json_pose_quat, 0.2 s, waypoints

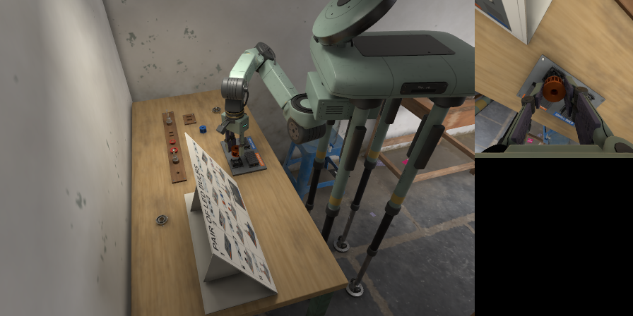R 489 57 967, 0 0 -100, 77 -64 0, 35. Base. Camera 456 909 1657, 3 -76 -65, -100 -1 -3
{"arm": {"position": [0.489, 0.057, 0.967], "rotation": [0.001, 0.904, 0.427, -0.001], "gripper": 0.035}, "base": [0.000, 0.000, 0.000]}

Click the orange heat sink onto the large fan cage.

{"arm": {"position": [0.489, 0.056, 0.958], "gripper": 0.027}}
